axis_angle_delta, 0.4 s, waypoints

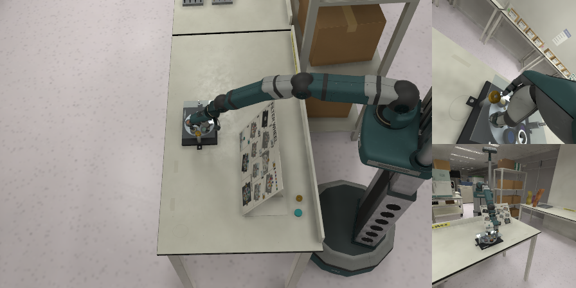R 818 91 985, 0 0 -100, 100 10 0, 32, tips 15 14 124, 14 78 125, 6 44 74. Base. Camera 340 1030 2565, 21 -48 -85, -95 -31 -6

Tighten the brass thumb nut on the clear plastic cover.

position: 0.0 0.1 0.0; rotation: -0.55 -0.34 0.76 2.6; gripper: 3.2; thumb: 0.0 0.0 0.0; index: 0.1 0.1 0.0; middle: 0.0 0.0 0.0
base: 0.0 0.0 0.0
